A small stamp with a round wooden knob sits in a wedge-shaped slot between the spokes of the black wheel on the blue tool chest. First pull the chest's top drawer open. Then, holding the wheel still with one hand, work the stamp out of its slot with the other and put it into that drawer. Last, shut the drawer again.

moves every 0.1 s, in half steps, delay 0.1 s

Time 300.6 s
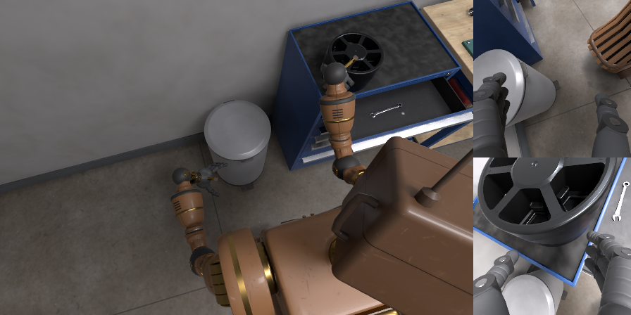C569 R597730425534578553569518430100t500440645i523558647m500558647r477558647e596735327 L469802336559579517484532407126t500575645i523426647m500426647r477426647e462751245

R522504514
R522502516
R524502520
R530500524
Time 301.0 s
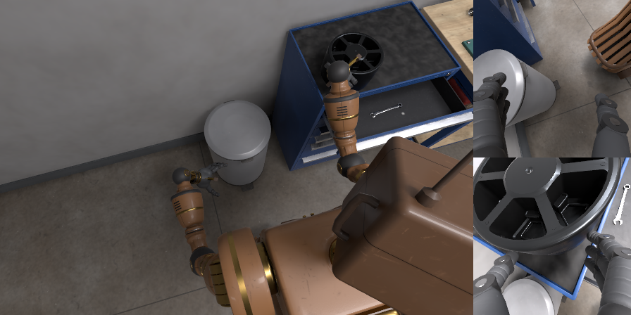C569 R602731429534578553569518430101t500440645i523558647m500558647r477558647e601734329 L469802336559579517484532407126t500575645i523426647m500426647r477426647e462751245

R540500532
R546500536
R548500538i500499500
R546498536
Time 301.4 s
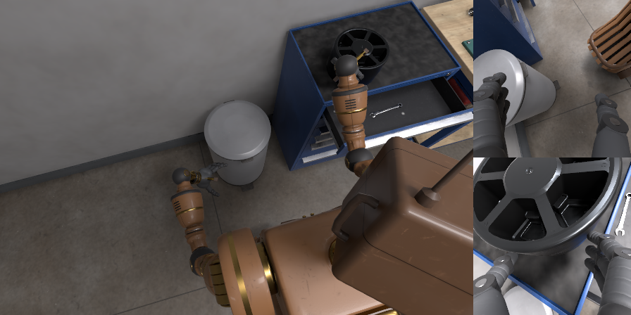C569 R611731436534578553569518430101t500439645i523559647m500558647r477558647e609730334 L469802336559579517484532407126t500575645i523426647m500426647r477426647e462751245

R546498536t500502501
R546498536
R546498538
R546500538t500502500
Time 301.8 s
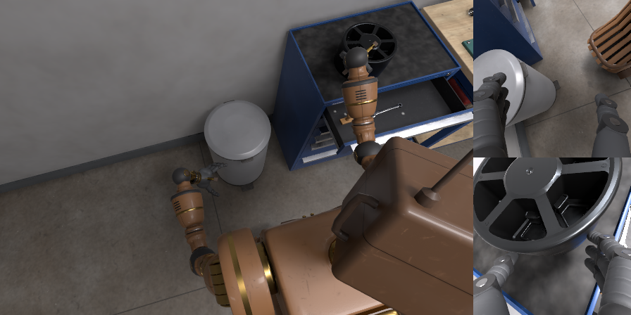C569 R621731444534578553569518430100t500440645i523558647m500558647r477558647e615725338 L469802336559579518484532407126t500575645i523426647m500426647r477426647e462751245

R546500536
R546500534
R540500530
R534498526
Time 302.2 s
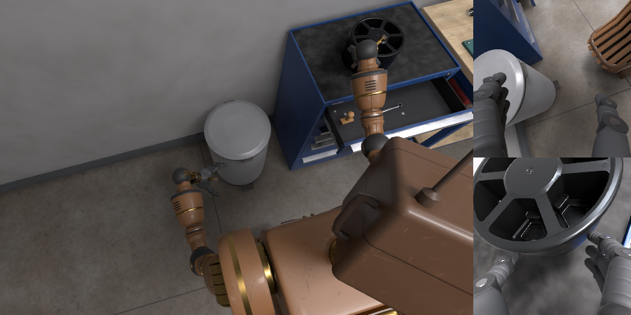C569 R630731451534578553569518430100t500440645i523559647m500558647r477558647e620719342 L469802336559579518484532407126t500575645i523426647m500426647r477426647e462751245

R526498522i500498500
R520498516
R512500508
hold
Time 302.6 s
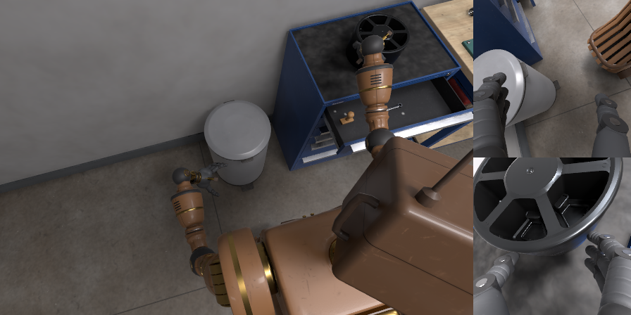C569 R635731455534578553569518430100t500441645i523558647m500558647r477558647e621716344 L469802336559579517484532407126t500575645i523426647m500426647r477426647e462751245

hold
R484494486t500505500i500499500m500496500r500496500
R468488470m500495500r500495500
R470492452504498494500r500495500
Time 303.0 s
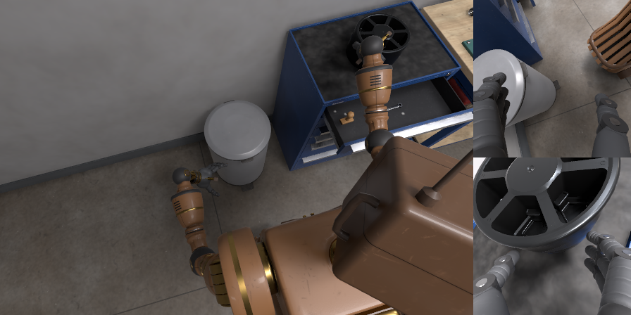C569 R631730452534578553569518430094t500443645i523557646m500555647r477555647e620719342 L469802337559579517484532407126t500575645i523426647m500426647r477426647e462751245

R482496438508496486500m500495500r500495500
R497506420510492478500t500502500i500501500m500495500r500495500
R509514408512488472500t500502500m500495500r500495500
R515518402514488468500t500503500m500495500r500495500
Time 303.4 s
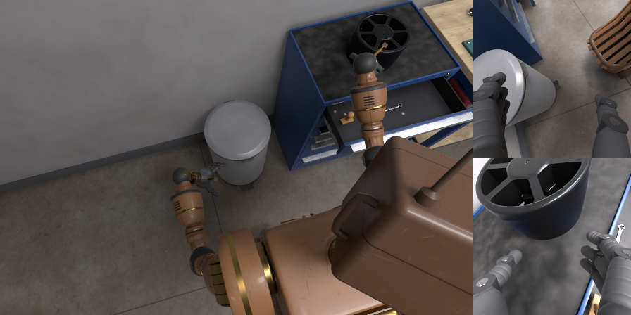C569 R630731436541567561576512436087t500445645i523558647m500550647r477550647e624734328 L469802336559579517484532407126t500575645i523426647m500426647r477426647e462751245

R515516400516488468500t500503500m500495500r500495500
R515514398516488468500t500503500m500495500r500495500
R515514396514488468500t500503500m500495500r500495500
R515516394512488468500t500503500m500495500r500495500
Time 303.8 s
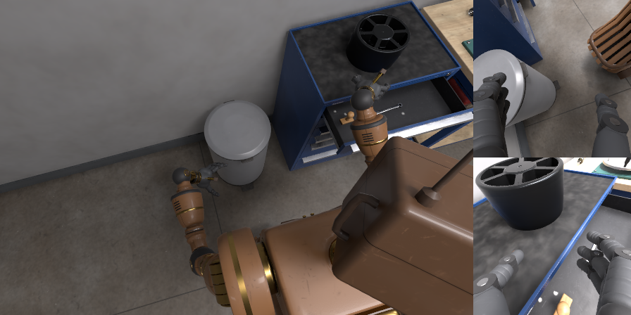C569 R633734414549549572583500444078t500448645i523558647m500544647r477544647e635747303 L469802336559579517484532407126t500575645i523426647m500426647r477426647e462751245

R517514394512486466500t500503500m500495500r500495500
R517514394512486466500t500504500m500495500r500495500
R515514394512486468500m500495500r500495500
R513514394510486468500t500504500m500495500r500495500
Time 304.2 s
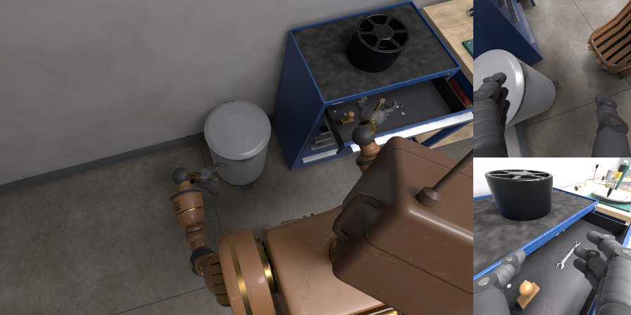C569 R637736391550530581586484452070t500452645i523558647m500539647r477539647e649748274 L469802336559579517484532407126t500575645i523426647m500426647r477426647e462751245

R513512396508486468500m500495500r500495500
R513512396506486468500t500504500m500495500r500495500
R511514396504484468500m500495500r500495500
R509518398502484468500t500505500m500495500r500495500
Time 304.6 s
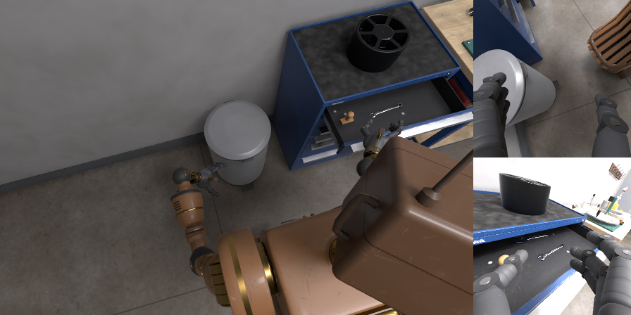C569 R639739368545514588585465462061t500455645i523558647m500533647r477533647e663736247 L469802336559579517484532407126t500575645i523426647m500426647r477426647e462751245

R509522400498484468500t500505500m500495500r500495500
R505530410492484468500t500505500m500495500r500495500
R501538424488482470500t500505500m500495500r500495500
R500552446484484472500t500505500m500495500r500495500
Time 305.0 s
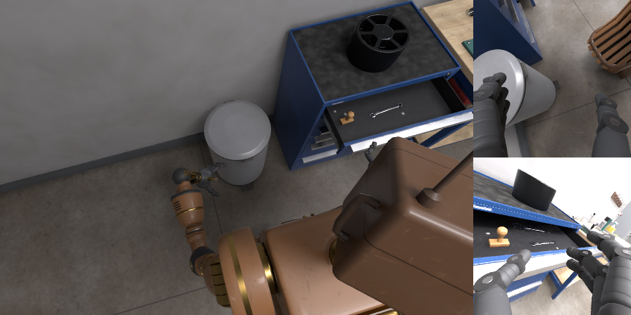C569 R640745348536509593579443475050t500460645i523558647m500528647r477527647e671718229 L469802336559579517484532407126t500575645i523426647m500426647r477426647e462751245

R496562466480484474500t500505500m500495500r500495500
R494572484478486476500t500505500m500495500r500495500
R492578496478486476500t500505500m500495500r500495500
R490574506480486478500t500505500m500495500r500495500
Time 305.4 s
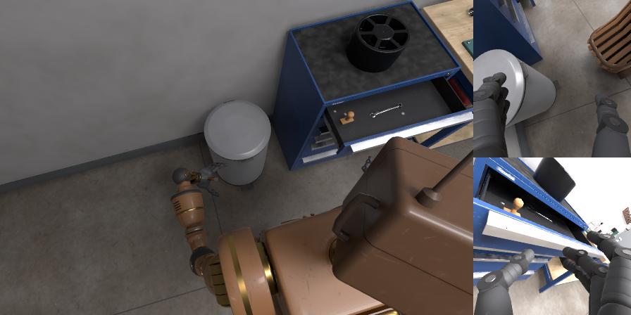C569 R639760344528518594568427494039t500465645i523558647m500522647r477522647e666718222 L469802336559579517484532407126t500575645i523426647m500426647r477426647e462751245

R488562514482488482500t500505500m500495500r500495500
R490540522488494490500t500505500m500495500r500495500
R490520528494498496500t500505500m500495500r500495500
R490506534498498498500t500505500m500495500r500495500
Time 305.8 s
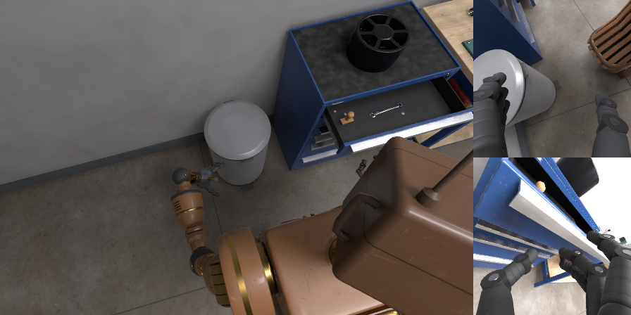C569 R636770348525524594561421504028t500470645i523558647m500516647r477516647e661725224 L469802336558579517484532407126t500575645i523426647m500426647r477426647e462751245

R490500536t500505500m500495500r500495500
R488500540t500505500m500495500r500495500
R486500546t500505500m500496500
R484498558t500505500
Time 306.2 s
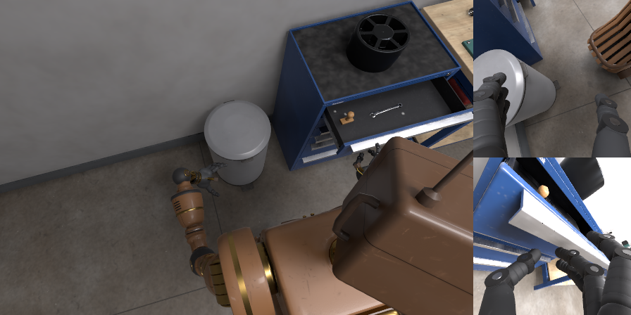C569 R634770357525524594560420504018t500476645i523558647m500511646r477511647e657732229 L469802336558579518484532407126t500575645i523426647m500426647r477426647e462751245

R481498574t500505500
R477498582t500505500
R477500580t500505500
R477498578t500505500
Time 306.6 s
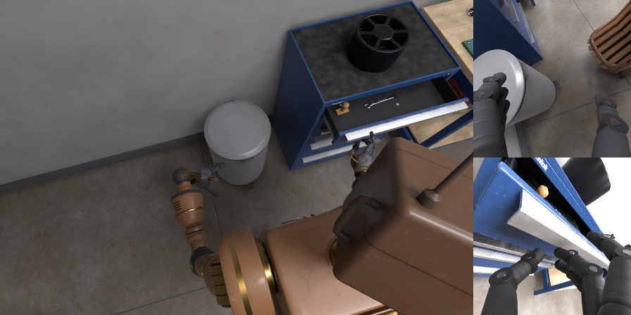C569 R630770372525524594560420504012t500481645i523558647m500511647r477510647e650742241 L469802336558579518484532407126t500575645i523426647m500426647r477426647e462751245

R479498576t500505500
R479498578t500505500
R479498578t500505500
R481498568t500504498i500496500m500497499r500497499
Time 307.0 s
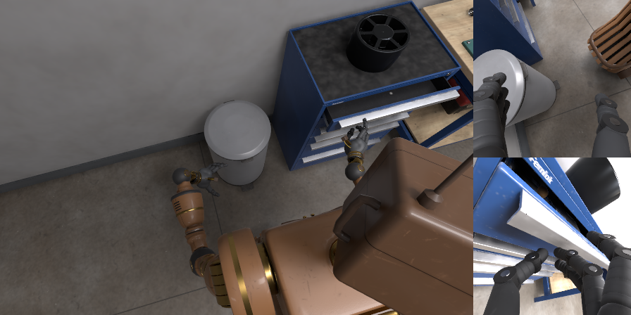C569 R625770388525524594560420504006t500486645i523558647m500510646r477510647e641750254 L469802336558579518484532407126t500575645i523426647m500426647r477426647e462751245

R484500554t500515493i500488501m500491497r500491497
R488500538t500525485i500481500m500485493r500485493
R492498526t500526484i500481500m500485493r500486493
R494496522t500518490i500489500m500489495r500493496
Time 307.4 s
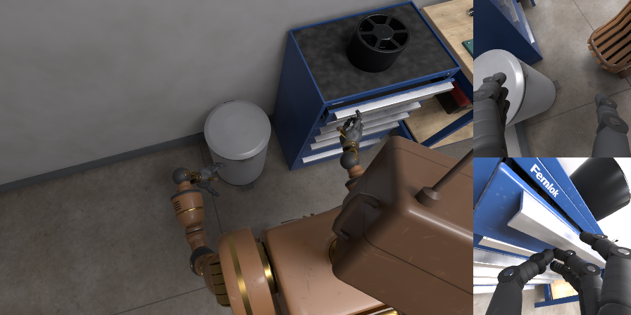C569 R622771397525524594560420504000t500496640i523542647m500507645r477497641e636753262 L469802336558579517484532407126t500575645i523426647m500426647r477426647e462751245

R494496524t500511494i500499500m500492497r500502501
R494494526t500490505i500495500m500503502r500514507
R494494524i500495500m500504502
R496494516t500491503
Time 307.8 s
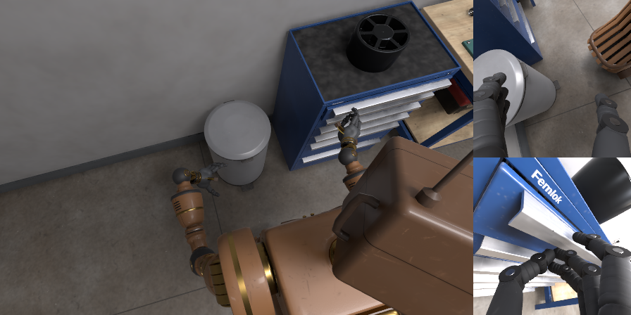C569 R621770402525524594561420504000t500492643i523535647m500509646r477505645e634754266 L469802336559579517484532407126t500575645i523426647m500426647r477426647e462751245

R500498504i500495500m500503501
R506500480t500498501i500494500r500502500
R512500458t500491501i500485500m500508500r500509500
R518500440t500484501i500495500m500516500r500517500
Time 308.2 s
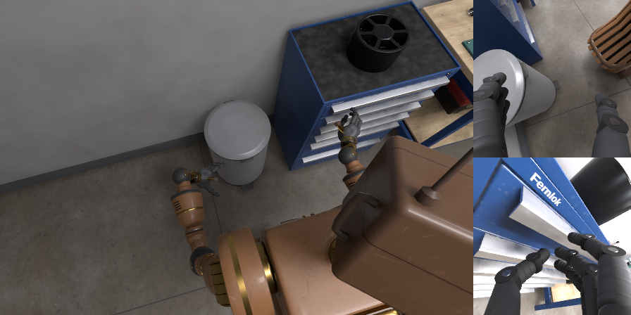C569 R622770399524524594560421504009t500486645i523528647m500512647r477510646e636753263 L469802336559579517484532407126t500575645i523426647m500426647r477426647e462751245

R519500432t500477500i500507499m500523499r500523500
R521500422t500478500i500514500m500521500r500522500
R523500418i500512500r500516500
R519500428t500492500m500507500
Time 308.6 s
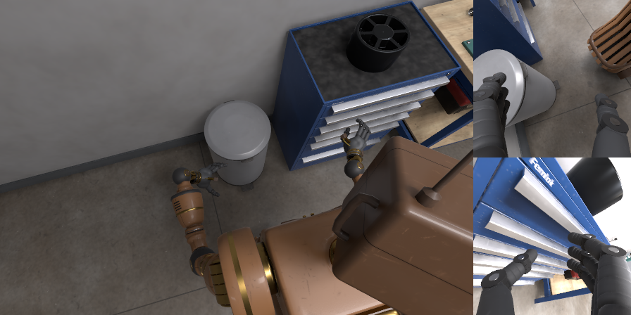C569 R627770382524524594561421505054t500464645i523535647m500536647r477534647e645747249 L469802336559579517484532407126t500575645i523426647m500426647r477426647e462751245

R516498448
R508498472r500501500
hold
R500500500
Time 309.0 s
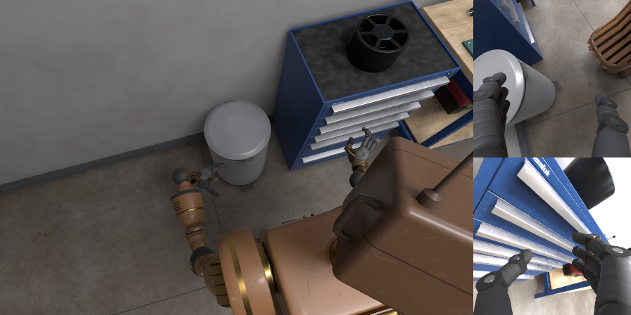C569 R629770375524524594561421504059t500461645i523538647m500538647r477538647e649743243 L469802336559579517484532407126t500575645i523426647m500426647r477426647e462751245

hold
hold
hold
hold
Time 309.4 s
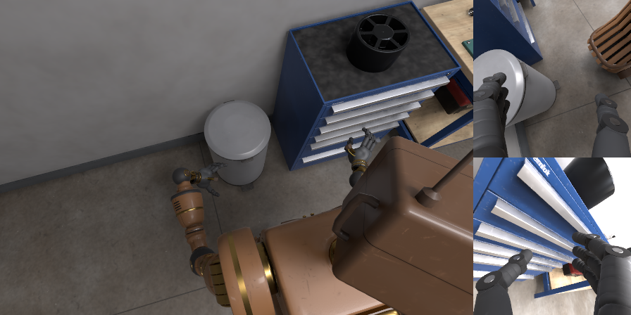C569 R629770375525524594560420504060t500461645i523538647m500538647r477538647e649743243 L469802336559579517484532407126t500575645i523426647m500426647r477426647e462751245

hold
hold
hold
hold
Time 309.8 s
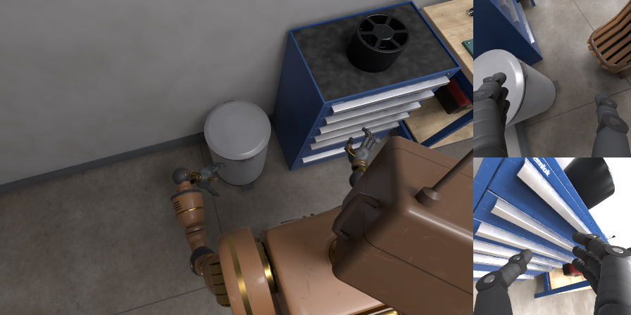C569 R629770375525524594560420504060t500461645i523538647m500538647r477538647e649743243 L469802336559579517484532407126t500575645i523426647m500426647r477426647e462751245

hold
hold
hold
hold
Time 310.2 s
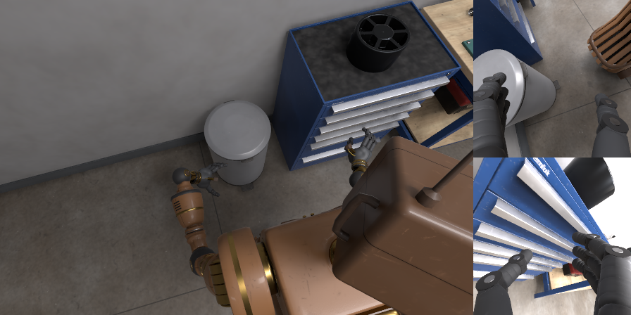C569 R629770375525524594560420504060t500461645i523538647m500538647r477538647e649743243 L469802336559579517484532407126t500575645i523426647m500426647r477426647e462751245

done
